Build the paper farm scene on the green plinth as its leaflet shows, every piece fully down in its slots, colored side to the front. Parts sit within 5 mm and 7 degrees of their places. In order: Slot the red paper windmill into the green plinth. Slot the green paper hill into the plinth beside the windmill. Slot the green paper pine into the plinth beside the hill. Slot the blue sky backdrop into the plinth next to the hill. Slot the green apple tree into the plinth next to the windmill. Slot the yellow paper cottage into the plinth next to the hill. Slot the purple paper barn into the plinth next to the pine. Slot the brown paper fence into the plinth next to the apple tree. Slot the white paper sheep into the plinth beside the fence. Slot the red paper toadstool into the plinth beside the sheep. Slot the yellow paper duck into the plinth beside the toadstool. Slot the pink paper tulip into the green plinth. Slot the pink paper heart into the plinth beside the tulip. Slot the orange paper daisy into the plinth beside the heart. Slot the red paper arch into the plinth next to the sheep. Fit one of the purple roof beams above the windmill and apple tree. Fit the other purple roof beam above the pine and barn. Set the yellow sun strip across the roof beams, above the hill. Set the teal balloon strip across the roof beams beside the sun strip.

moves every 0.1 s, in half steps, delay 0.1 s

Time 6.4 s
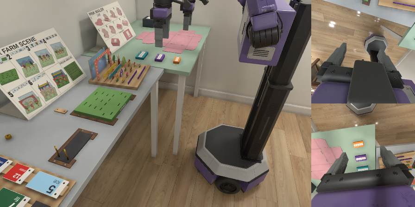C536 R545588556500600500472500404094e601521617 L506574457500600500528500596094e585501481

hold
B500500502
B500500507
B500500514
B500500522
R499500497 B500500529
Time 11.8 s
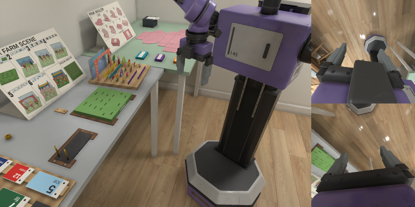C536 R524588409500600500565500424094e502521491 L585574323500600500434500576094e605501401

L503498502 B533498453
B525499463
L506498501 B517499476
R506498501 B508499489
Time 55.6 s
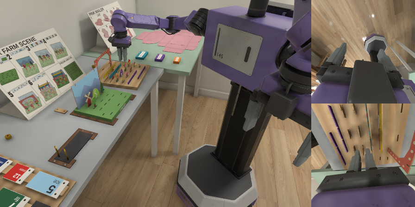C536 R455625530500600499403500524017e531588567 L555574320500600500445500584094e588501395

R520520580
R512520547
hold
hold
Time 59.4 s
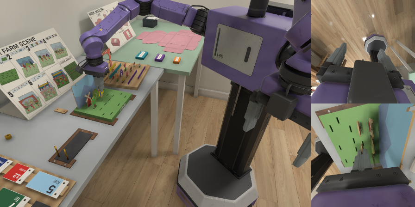C536 R436630451500600501406500533002e484549515 L555574320500600500445500584094e588501395

hold
hold
hold
hold
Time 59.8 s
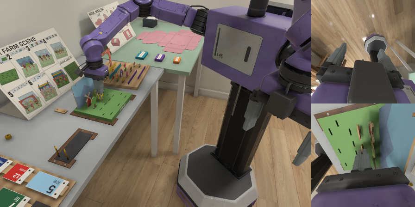C536 R436631451500600500406500533002e484550515 L555574320500600500445500584094e588501395

R499506502
R499512502
R499518502
R500520500
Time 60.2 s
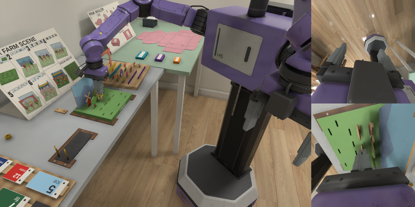C536 R436632451500600500406500533002e484550515 L555574320500600500445500584094e588501395

R500522500
R500524500
hold
R498512499
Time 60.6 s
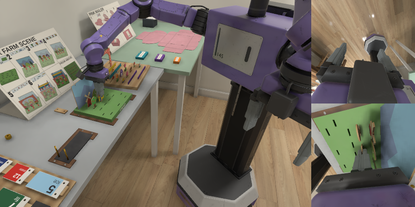C536 R436635451500600500406500533002e483552514 L555574320500600500445500584094e588501395

hold
hold
hold
hold
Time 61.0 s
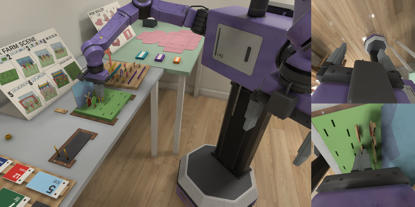C536 R436636451500600500406500533002e483552514 L555574320500600500445500584094e588501395

hold
R498502499500500500514
hold
hold
R500500500
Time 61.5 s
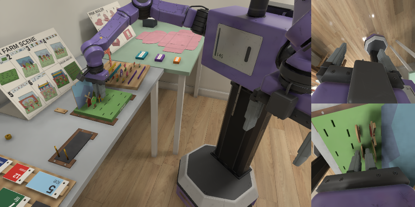C536 R436637451500600500406500533016e483552514 L555574320500600500445500584094e588501395

R502496501
R502482501
R502464501
R502438508500498500500
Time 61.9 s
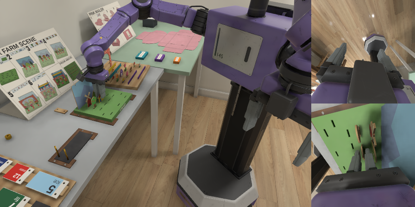C536 R436636451500600500406500533016e483551514 L555574320500600500445500584094e588501395

R506418525
R516422563500496500500
R525440602500496500500
R534472630501494498500
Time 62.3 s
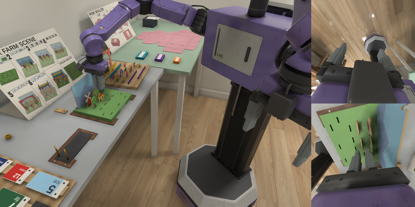C536 R437623457499600500405499532016e487546524 L555574320500600500445500584094e588501395

R535494643501492498500
R538512647501492498500
R538518647501492498500
R540520646501492498500
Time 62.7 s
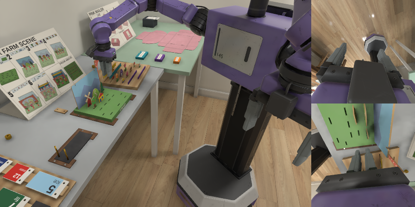C536 R442621477499600500404500529016e494549541 L555574320500600500445500584094e588501395

R541522641501492498500
R538524630
R532526613501496498500
R524526584
